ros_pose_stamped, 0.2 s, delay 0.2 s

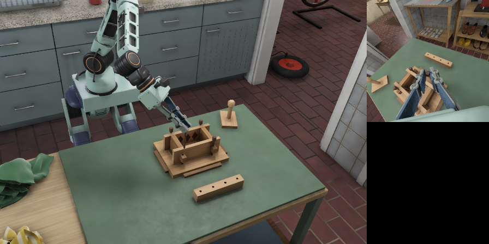R 613 135 221, 52 52 -68, 71 -70 0, 14. Base. Camera 1457 -332 1017, -68 37 -63, 44 90 6
pose: {position: {x: 0.6134, y: 0.1348, z: 0.2211}, orientation: {x: -0.847, y: -0.353, z: -0.368, w: 0.153}}
gripper: {position: 0.0143}
base: {forward: 0.0000, left: 0.0000, turn_left: 0.000}

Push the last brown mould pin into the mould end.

pose: {position: {x: 0.6101, y: 0.1342, z: 0.1898}, orientation: {x: -0.847, y: -0.351, z: -0.368, w: 0.157}}
gripper: {position: 0.0077}
base: {forward: 0.0000, left: 0.0001, turn_left: 0.000}
